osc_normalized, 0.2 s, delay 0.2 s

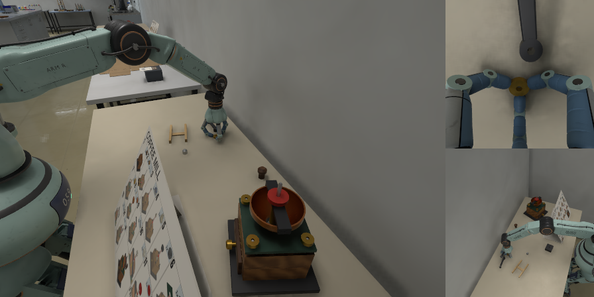R 611 210 760, 1 -1 -100, 81 -59 1, 25, tips 0 -22 133, 17 10 133, -17 10 133. Base. Camera 319 -600 1303, 30 76 -57, 93 -37 -1

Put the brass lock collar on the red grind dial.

[-0.002, -0.009, 0.040, 0.000, 0.000, 0.000, 0.89, 0.000, 0.000, 0.000, 0.000, 0.000, 0.000, 0.000, 0.000, 0.000, 0.000, 0.000, 0.000]
